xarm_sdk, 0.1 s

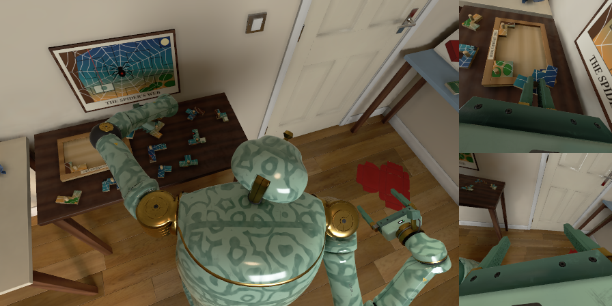R 180 -446 250, 89 17 -43, 36 -85 40, 110. L 551 444 90, -9 78 -62, 99 12 0, 11. Base. Camera -129 121 1035, 51 -9 -85, -1 -100 9
right.set_servo_cartesian([179.7, -445.6, 250.3, 137.3, -54.3, 59.6])
right.set_gripper_position(850)
left.set_servo_cartesian([550.8, 444.3, 90.5, 179.8, -51.4, 97.1])
left.set_gripper_position(83)
base.move(0.0, 0.0, 0.0)

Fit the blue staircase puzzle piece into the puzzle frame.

right.set_servo_cartesian([179.5, -445.4, 250.4, 137.4, -54.3, 59.6])
left.set_servo_cartesian([549.9, 476.3, 87.4, 179.9, -51.4, 109.5])
left.set_gripper_position(0)
base.move(0.1, 0.0, 0.0)
